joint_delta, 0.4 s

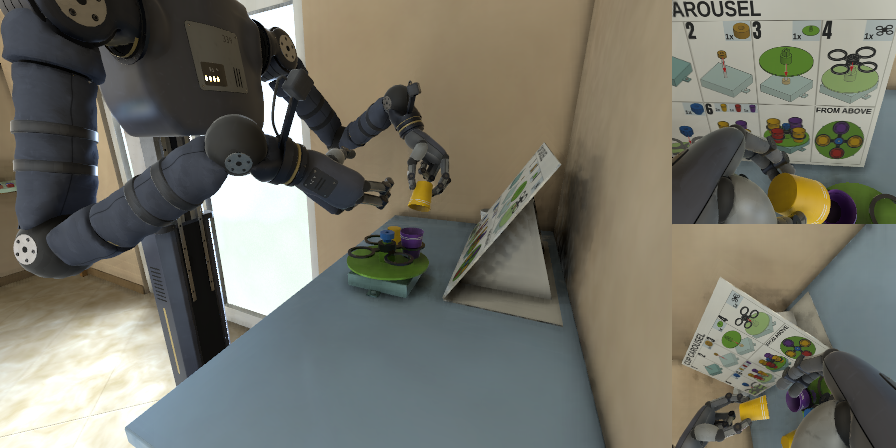R joints -2 16 -15 126 54 -62 88, 426 -5 257, 0 100 0, 77 0 -64, 64, tips 15 7 124, 24 86 125, 6 86 125, -10 40 66, -21 39 60. L joints 11 46 -16 123 44 -81 70, 468 221 188, -7 -52 -85, -89 -36 29, 32, tips 15 -23 124, 23 -71 125, 6 -71 125, -10 -42 56, -22 -41 52. Torso joints 803. Base. Camera 634 -495 336, -46 83 -30, 88 47 -4

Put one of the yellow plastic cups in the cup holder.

R500500500500501500500500t500500500i500500500m500500500r500500500l500500500 L455461561508601542544485t501488498i500506499m500505498r500499499l500499499 B500500500
